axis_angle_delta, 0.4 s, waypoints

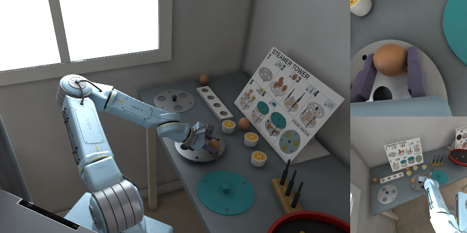R 497 -120 52, 33 -77 -54, -94 -33 -10, 42. Base. Camera -368 -338 862, 73 31 -60, 41 -91 2

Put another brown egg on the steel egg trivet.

position: 0.0 0.0 0.2; rotation: 0.19 -0.98 -0.02 1.9; gripper: 3.6
base: 0.0 0.0 0.0
